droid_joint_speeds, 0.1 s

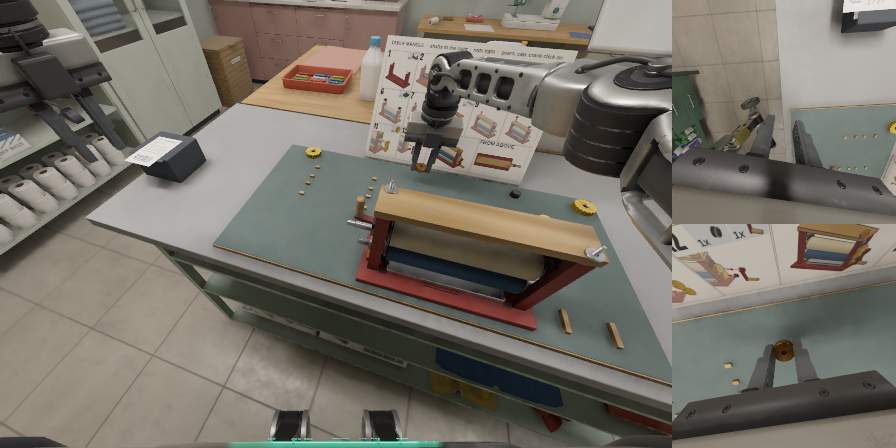R joints 91 16 -110 36 -73 80 -146, 617 -213 938, 0 -1 -100, -26 -96 1, 25. L joints 103 64 -82 100 -80 109 -87, 420 330 1119, 0 0 -100, 82 -57 0, 26. Torso joints 440. Base. Head 0 50. Camera 117 0 1309, 64 0 -77, 0 -100 0

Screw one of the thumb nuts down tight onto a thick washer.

[0.52, 0.11, -0.12, 0.93, 0.16, 0.09, 0.07, 1.00, -0.01, 0.00, 0.00, 0.01, 0.00, -0.01, 0.01, 0.76, 0.006, 0.000, 0.000, 0.00, 0.00, 0.00]
